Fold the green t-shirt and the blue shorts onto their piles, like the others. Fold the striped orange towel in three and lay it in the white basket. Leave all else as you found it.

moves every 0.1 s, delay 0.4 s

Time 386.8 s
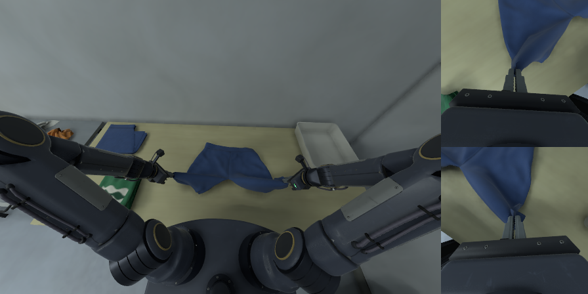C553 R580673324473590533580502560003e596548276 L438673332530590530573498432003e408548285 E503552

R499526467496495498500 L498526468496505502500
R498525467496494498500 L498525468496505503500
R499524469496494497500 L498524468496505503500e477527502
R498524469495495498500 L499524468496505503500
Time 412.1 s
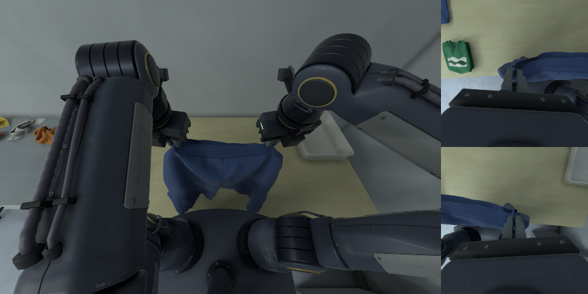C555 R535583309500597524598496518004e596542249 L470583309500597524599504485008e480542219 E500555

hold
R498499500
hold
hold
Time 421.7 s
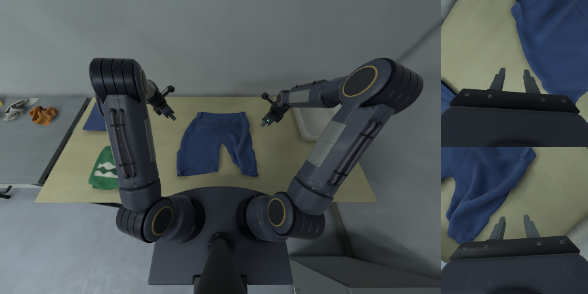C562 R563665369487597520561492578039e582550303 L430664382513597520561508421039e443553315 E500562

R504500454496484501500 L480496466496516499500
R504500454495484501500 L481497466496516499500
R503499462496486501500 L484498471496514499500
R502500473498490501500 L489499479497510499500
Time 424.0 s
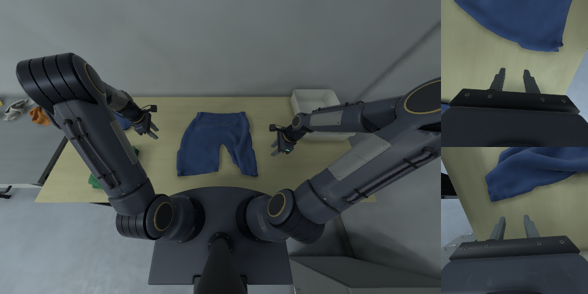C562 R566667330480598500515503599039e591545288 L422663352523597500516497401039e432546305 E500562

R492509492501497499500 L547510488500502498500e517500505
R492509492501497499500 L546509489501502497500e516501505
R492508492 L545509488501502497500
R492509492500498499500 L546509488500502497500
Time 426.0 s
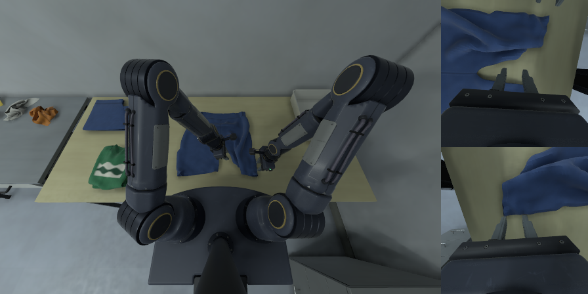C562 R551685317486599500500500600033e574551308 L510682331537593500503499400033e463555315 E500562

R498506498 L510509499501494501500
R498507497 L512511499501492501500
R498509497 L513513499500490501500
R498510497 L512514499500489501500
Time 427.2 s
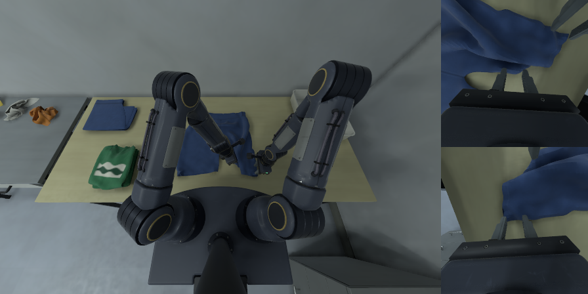C562 R549696316486599500500500600033e566560319 L520696331532594510530500405033e474567322 E500562

R499505499 L500504499
hold
hold
R500500499500500500493 L499500499500500500493
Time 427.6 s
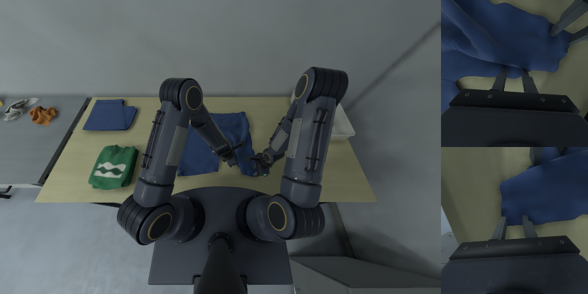C562 R549702316486599500500500600033e563566324 L522702331533594510531500405033e474574326 E500562

hold
R499500500 L499500500
R499500500500500500504 L499500500501500500504
R499500499500500500507 L499500500501500500505
hold
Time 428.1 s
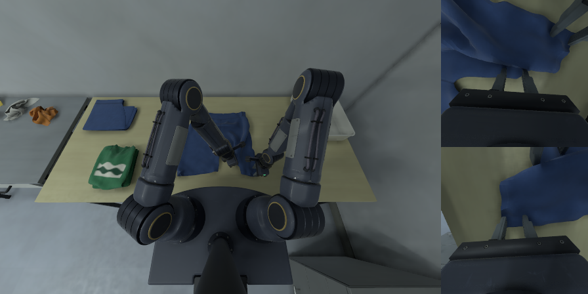C562 R549703316486599500500500600033e563567325 L522702332533594510530500405033e474574326 E500562

hold
R500500500500500500492 L500500499500500500492
hold
hold
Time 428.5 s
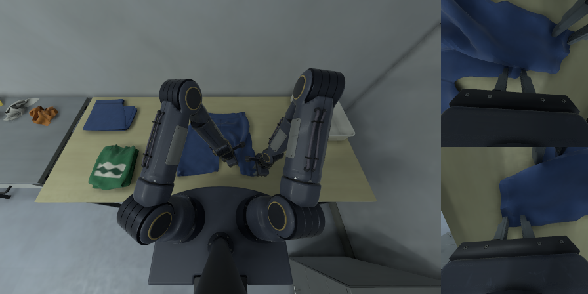C562 R549703316486599500500500600026e563567325 L522702332533594511530500405027e473574326 E500562

hold
R499500499501500500494 L499500499500500500494
hold
L499500500500500500497
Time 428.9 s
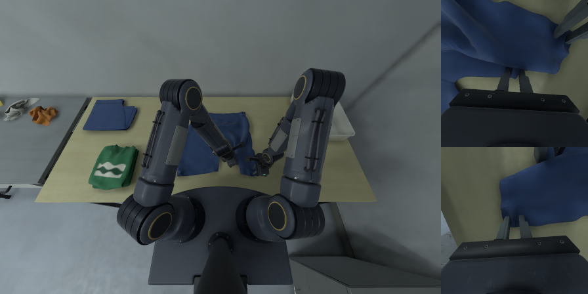C562 R549703316486599500500500600019e563567325 L522702332533594511530500405019e473574326 E500562

L499500500500500500493
hold
L500500499500500500505
hold
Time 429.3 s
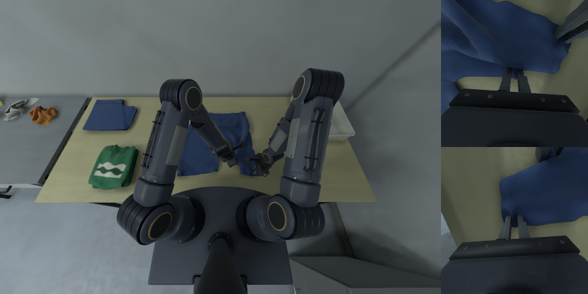C562 R549703316486599500500500600013e562567325 L522702332532594511530500405012e473574326 E500562

hold
hold
hold
R500500500
hold
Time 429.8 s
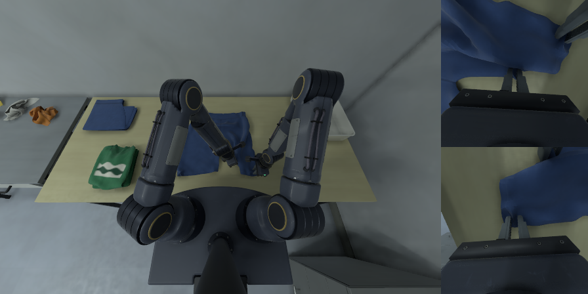C562 R549703316486599500500500600013e562567325 L522702332532594511531500405008e474574326 E500562

hold
hold
hold
hold
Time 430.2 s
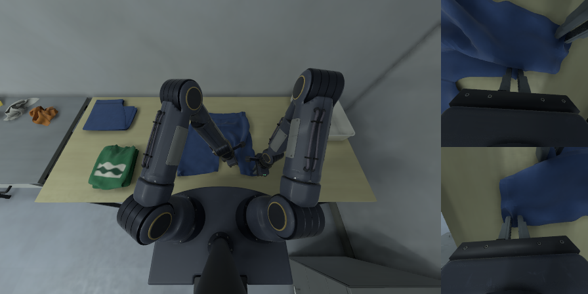C562 R549703316486599500500500600013e563567325 L522702332532594511530500405013e474574326 E500562

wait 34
R499501499500500500495 L499500499500500500495
hold
R499500500500500500495
R499501500500500500497
hold
hold
R500501499500500500509
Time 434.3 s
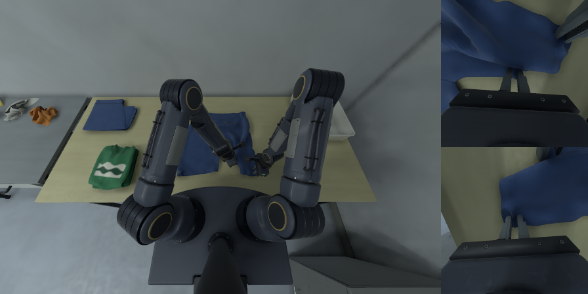C562 R549703316486599500500500600007e563567325 L521702332532594511530500405010e474574326 E500562

hold
hold
R500500499500500500495 L500500500500500500495
L500500500500500500495
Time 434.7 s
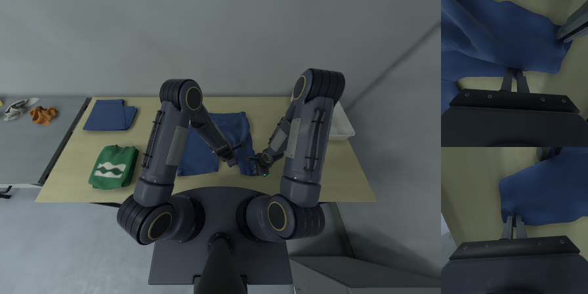C562 R549703316486599500500500600003e563567325 L521702332532594511530500405010e474574326 E500562

R499501499 L500501500500500500495
hold
hold
hold
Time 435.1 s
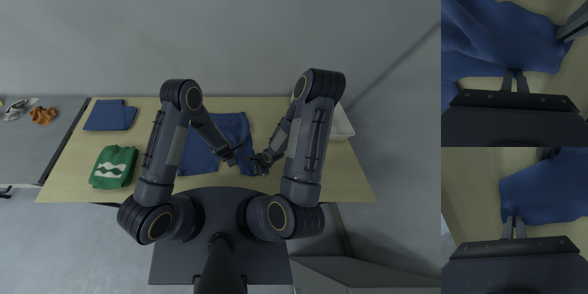C562 R549703316486599500500500600004e563567325 L522702332532594511530500405010e474574326 E500562

hold
hold
L499500499500500500490
hold
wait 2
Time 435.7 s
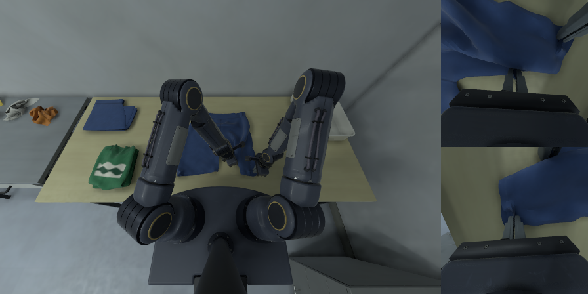C562 R549703316486599500500500600002e563567325 L522702332532594511530500405005e474574326 E500562

R501496500 L499497499
R502492500 L497493498500501500500
R504486500 L496488497500503501500
R505481501 L495485496500504501500
R506479501 L494482496500505501500
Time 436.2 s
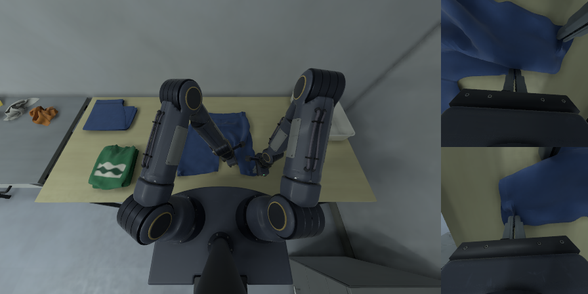C562 R549702316486599500500500600002e564566324 L521702332533594510530500405003e474574326 E500562

R507480501 L492483495499505501500
R508481502 L491483494499506502500
R509484502 L489485491499508502500
R511491502 L487489488500510501500
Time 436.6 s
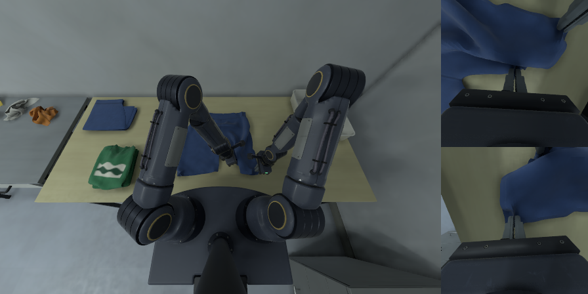C562 R551695317486599500500500600002e570560318 L519696331532594509525500403003e474567322 E500562

R511497503 L485493486499512500500
R508500503 L487496487499510500500
R505500502 L491498490499507500500
L495499494500504500500
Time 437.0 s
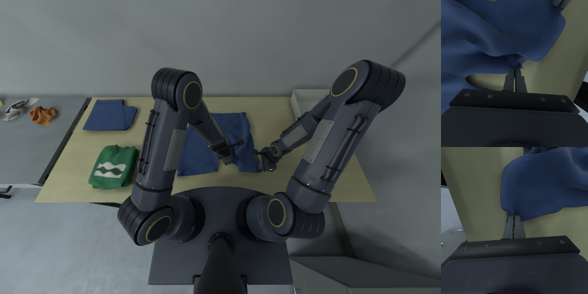C562 R555689318486599500500500600002e578554310 L515690328530595505514500401003e474560317 E500562

hold
R499499499
hold
hold
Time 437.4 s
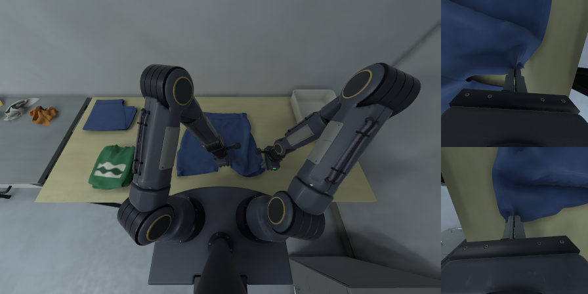C562 R558689319486599500500500600002e582555309 L511689324531595500503499400003e470559317 E500562

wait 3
R499499499
hold
hold
R502500498 L498500499
R506500498 L497500499
R511501496 L496502498
R513502495 L495503498
R512504493 L494506498
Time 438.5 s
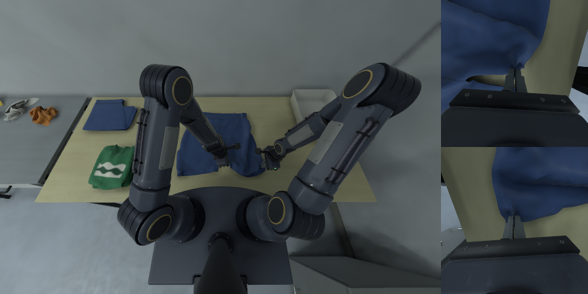C562 R558689319486599500500500600002e582555308 L511689324531595500503499400003e470559317 E500562

R509507492 L494509498
R505511492 L495512498
R501513493 L496513498
R499514495 L497513498
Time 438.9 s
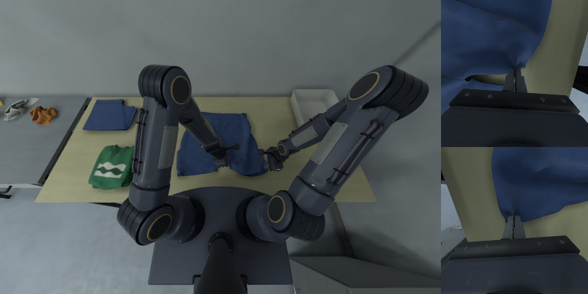C562 R563690318486599500500500600002e587556307 L509690324531595500503499400003e468560319 E500562

R499514495 L497513498
R499512496 L498511499
R499508497 L499507499
R499504498 L499503499
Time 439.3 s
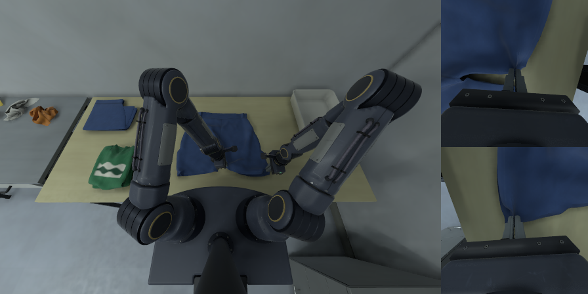C562 R565695315486599500500500600002e585560312 L508696323531595500503499400003e465566324 E500562

L499501499
hold
hold
R499502499 L500502500
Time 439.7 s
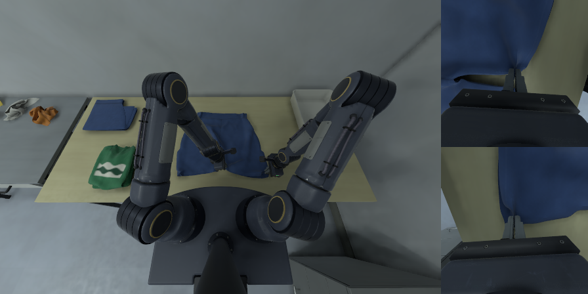C562 R565700314486599500500500600002e583564316 L508700323531595500503499400003e464570326 E500562

R499504499 L501504500
R498505499 L502505499
R498504500 L502505499
R499503499 L501503499
hold
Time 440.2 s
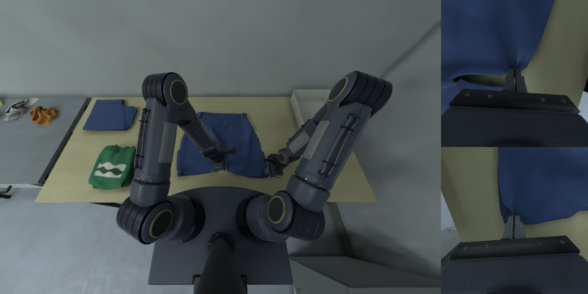C562 R565701314486599500500500600002e582565317 L508700323531595500503499400003e464571327 E500562

hold
hold
R499500498500500500510 L499501498500500500510
R499500497500500500515 L499501497500500500515
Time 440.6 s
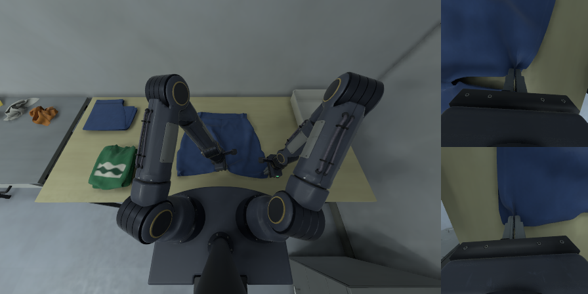C562 R564702314486599500500500600002e581566319 L509702323531595500503499400003e465572327 E500562

L499501496
R500500497500500500513 L499501495500500500522
R500499497 L500501495
R499499496500500500508 L500500497500500500511
R499499497 L500499497e498501501
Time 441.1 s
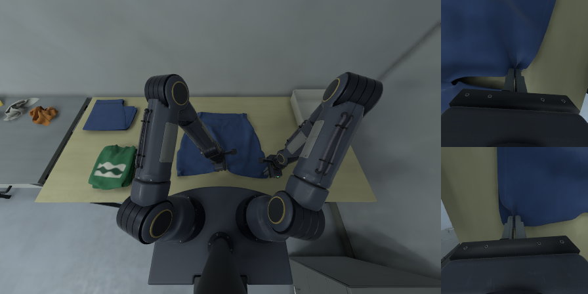C562 R564702313486599500500500600017e581567319 L508702323531595501503499400003e464572328 E500562

R499500497500500500507 L499499497500500500508e497501501
R499500497 L499499497e498501501
R499499497 L499499497
R500499498
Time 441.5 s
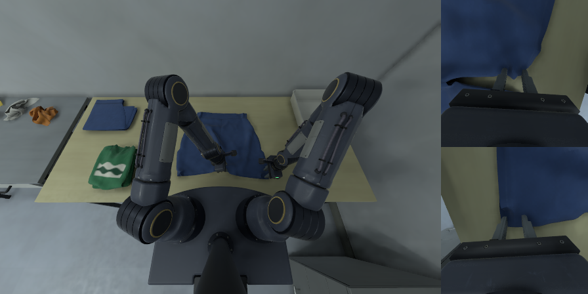C562 R564702312486599500500500600032e580567319 L508702321531595500503499400032e464573328 E500562

hold
L500500499
hold
R499498499501500500503 L500498499500500500503
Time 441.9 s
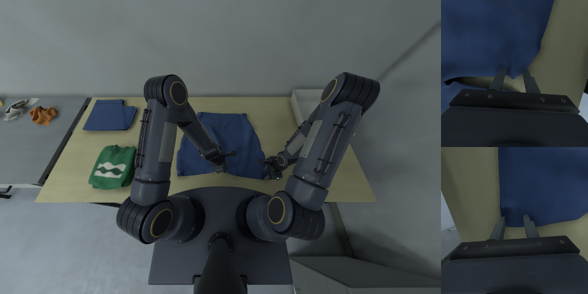C562 R564702311486599500500500600039e580567319 L508702320531595500503499400040e463573328 E500562

R500490499 L499492500500499501503
R500482499500501500507 L498485500499498501505
R500476499499504499500 L498478502499495501500
R499477500499506499503 L498475504500492500507
R498482501499509499500 L495479509501488500500
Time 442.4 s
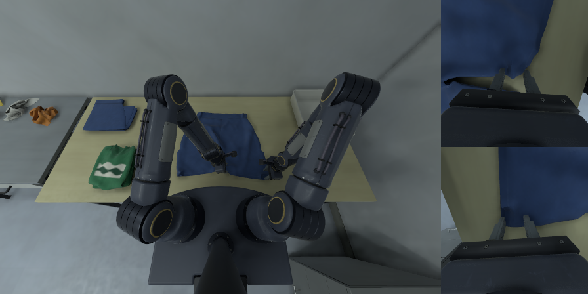C562 R564701311486599500500500600039e581565318 L508701320531595500504499400040e464572327 E500562

R498489501499511499504 L492486513501485500505
R497493502499512499500 L490489518501483499500
R496493503499513499504 L488488523502483499500
R496492503499513499500 L485486527502483499500
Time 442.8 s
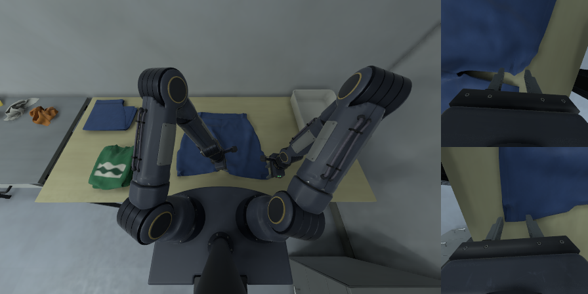C562 R564692312487599500509501600049e582556310 L507692323530595503515499401047e465562321 E500562

R495491503498512499504 L484486530502484499504
R494492504498512499500 L482486534501483499500
R493492505499512499504 L482486535501483499500
R493493505499513499500 L482486537502483499500e511491489
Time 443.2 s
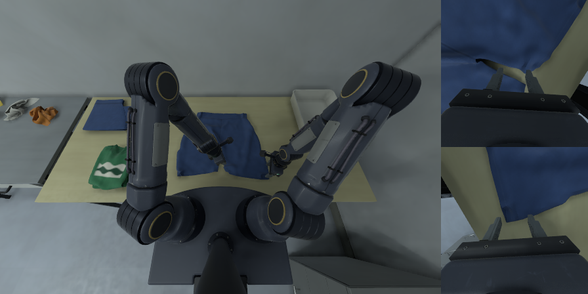C562 R563689313488599501527502596057e580553308 L503687332529595512538500408049e461557318 E500562

R492493505499513499504 L482487537502484499504e515494490
R492493505499513499500 L482488538502484499500e519498492
R492494505499512499504 L482490537502483499500
R491495505499512499500 L484491536502483499500
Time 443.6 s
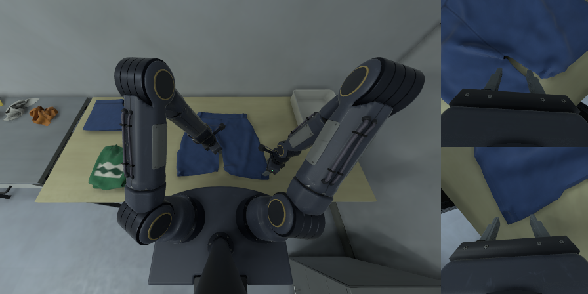C562 R561686315490599501544504590065e576550307 L495681347526594521560501420053e462553314 E500562

R491496504498512499504 L486493535501483499504
R490497504498513499500 L489495533502484499500
R489499504499514499500 L491496531502484499500
R486500503499514498500 L494499530503486499500
